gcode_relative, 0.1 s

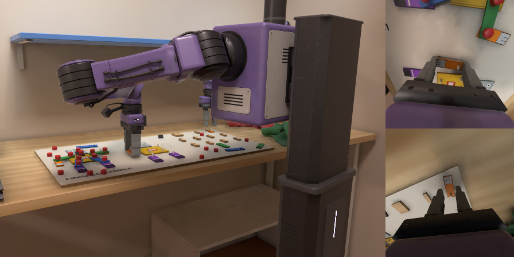R 532 -254 46, 0 0 -100, -38 -93 0, 30. L 425 226 28, 0 0 -100, 97 -25 0, 61. Base. Camera -518 834 321, 72 -67 -19, -68 -73 1

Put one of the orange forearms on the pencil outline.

T2 G91 G1 X0.1 Y0.1 Z-1.0 A0.0 B0.0 C0.0 S50.9
